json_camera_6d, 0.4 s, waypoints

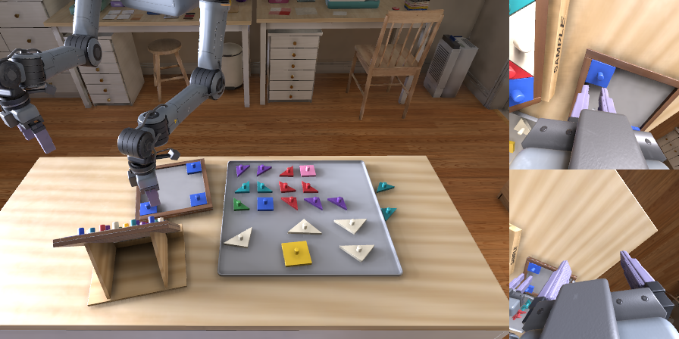R -617 -82 935, 1 73 69, -81 -40 44, 94. L -297 85 965, 0 73 69, -35 -64 68, 22. Camera 788, -1 -72 -69
{"right": {"position": [-0.617, -0.082, 0.935], "rotation": [-0.593, 0.560, -0.579, -0.805, -0.400, 0.438], "gripper": 0.094}, "left": {"position": [-0.297, 0.085, 0.965], "rotation": [-0.936, 0.245, -0.253, -0.352, -0.641, 0.682], "gripper": 0.022}}

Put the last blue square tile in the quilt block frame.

{"right": {"position": [-0.617, -0.082, 0.935], "rotation": [-0.593, 0.560, -0.579, -0.805, -0.400, 0.438], "gripper": 0.094}, "left": {"position": [-0.135, 0.074, 0.970], "rotation": [-0.996, 0.065, -0.059, -0.087, -0.686, 0.722], "gripper": 0.027}}
